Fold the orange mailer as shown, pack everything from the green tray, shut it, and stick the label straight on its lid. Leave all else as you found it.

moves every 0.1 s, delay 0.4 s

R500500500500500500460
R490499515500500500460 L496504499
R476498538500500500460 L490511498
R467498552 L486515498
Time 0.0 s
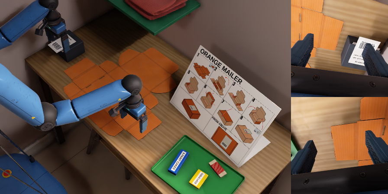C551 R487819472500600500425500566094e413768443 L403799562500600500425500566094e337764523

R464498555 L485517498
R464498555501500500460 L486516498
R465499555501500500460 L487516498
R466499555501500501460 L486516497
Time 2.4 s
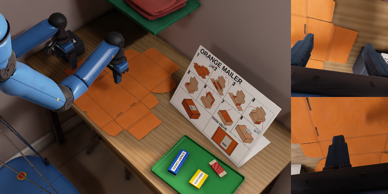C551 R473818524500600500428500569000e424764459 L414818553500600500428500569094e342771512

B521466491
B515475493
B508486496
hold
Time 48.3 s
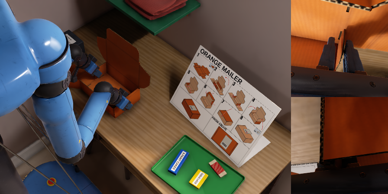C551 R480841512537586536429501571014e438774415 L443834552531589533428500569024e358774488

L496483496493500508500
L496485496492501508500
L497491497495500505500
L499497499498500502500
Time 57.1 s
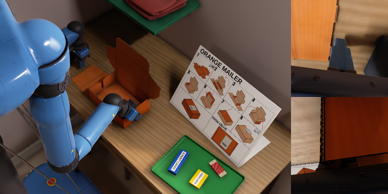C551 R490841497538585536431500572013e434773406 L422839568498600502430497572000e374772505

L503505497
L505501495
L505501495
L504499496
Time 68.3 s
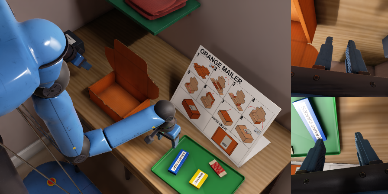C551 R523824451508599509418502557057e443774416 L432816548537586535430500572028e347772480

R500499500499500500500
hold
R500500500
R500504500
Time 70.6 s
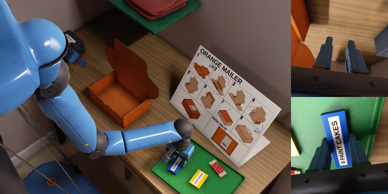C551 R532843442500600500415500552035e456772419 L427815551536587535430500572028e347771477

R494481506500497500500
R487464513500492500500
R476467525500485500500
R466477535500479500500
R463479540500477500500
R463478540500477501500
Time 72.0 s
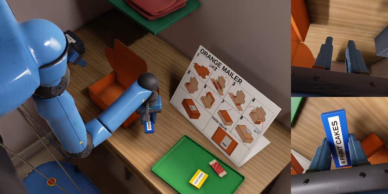C551 R499816476501600500401501485035e444773419 L427814551536587535430500572028e347771477

R462513541501476501500
R465518537500478501500
R478513523501487501500
R492505508501495500500
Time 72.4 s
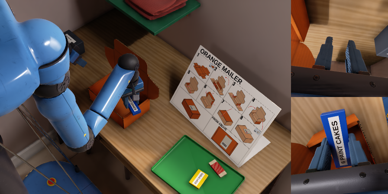C551 R482813494501600499413501450035e444773425 L427815551536587535430500572028e347771477

hold
hold
R500518500
R500536501
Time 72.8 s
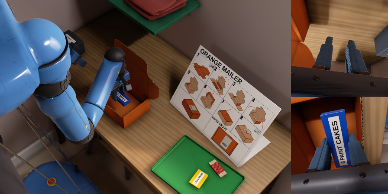C551 R470819506500600500428500430035e444772431 L427815551536587535430500572028e347771477

R500543500
R501541500
R500532499
R500520499
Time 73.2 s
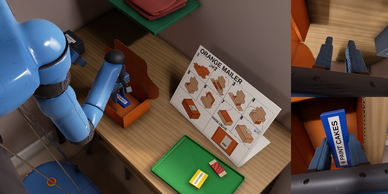C551 R470824506500600500429500430035e444772431 L427814551536587535430500572028e347771477

R500511500
R500506500
R500503500
hold
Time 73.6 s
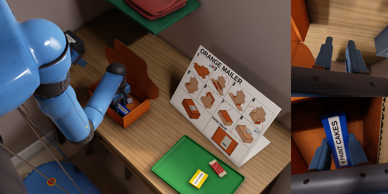C551 R470840506500600500429500430035e444772431 L427815551536587535430500572028e347771477

hold
hold
R500500500500500500510
hold
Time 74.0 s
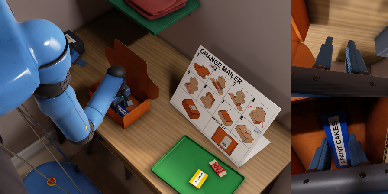C551 R470843506500600500429501430035e444772431 L427815551536587535430500572028e347771477

hold
hold
hold
hold
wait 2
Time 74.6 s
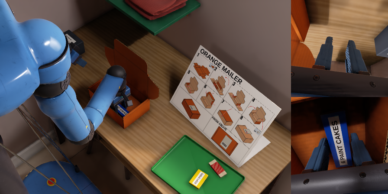C551 R470843506500600500429500430045e444772431 L427815551536587535430500572028e347771477

R500472500500500500520
R500446499
R503442496500502500500
R509452489499505501500
R523474474499512501500
R537495460500519500500
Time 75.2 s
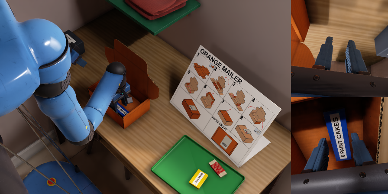C551 R470834506501600501429501430045e443772431 L427815551536587535430500572028e347771477

R543504454500522500500
R544505453499523500500
R544506452499523500500
R543505453499522499500
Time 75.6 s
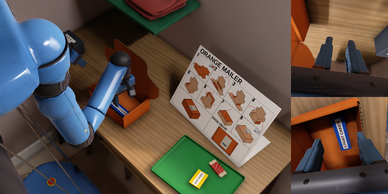C551 R478818498500600500420500440065e444772428 L427815551536587535430500572028e347771477

R543505453499522499500
R544505453500523499500
R544505453500523499500
R544505452499522500500
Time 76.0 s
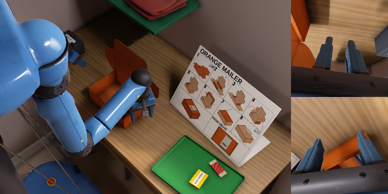C551 R497821478499600501405500470065e443773420 L427814551536587535430500572028e347771477

R544505453499522500500
R544505453499523499500
R544505453499523499500
R544505453499523500500
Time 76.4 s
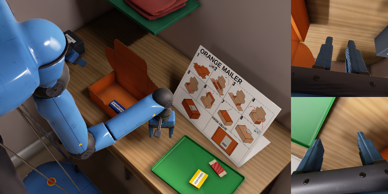C551 R516823458500600501400500504065e446773419 L427815551536587535430500572028e347771477

R544504453499522500500
R540504456499521499500
R525502472499513499500
R509500490
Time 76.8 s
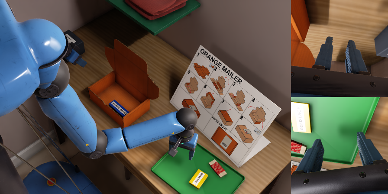C551 R536825438500600501407499537065e457772419 L427815551536587535430500572028e347771477

hold
hold
hold
hold
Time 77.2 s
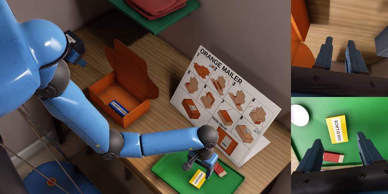C551 R550827423500600500419500558065e470768416 L427814551536587535430500572028e347771477

R501521500500501500500
R501540500
R501536500500501500500
R500522500
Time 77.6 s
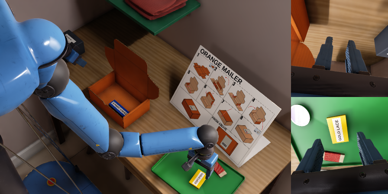C551 R550826424500600500419500558065e470768416 L427815551536587535430500572028e347771477

R499513500
R500508500
R500503500
R500501500
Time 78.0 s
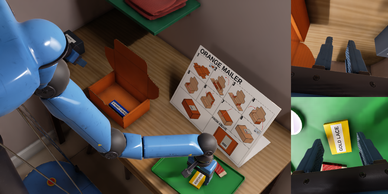C551 R550840424500600500419500559065e472767417 L427814551536587535430500572028e347771477

hold
hold
R500499500500500500460
R500499500500500500460
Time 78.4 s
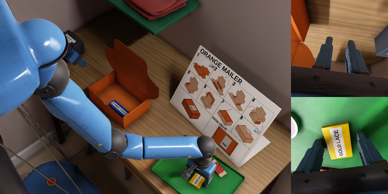C551 R550843424500600500419500559065e472767417 L427814551536587535430500572028e347771477

R500500500500500500460
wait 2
R500499500500500500460
R500499500500500500490
R499500500500500500490
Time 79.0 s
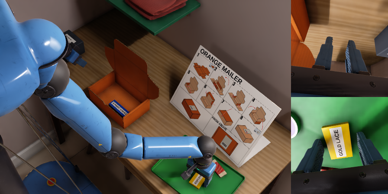C551 R550843424500600500419500559064e472767417 L427815551536587535430500572028e347771477

R499500500500500500490
hold
hold
hold
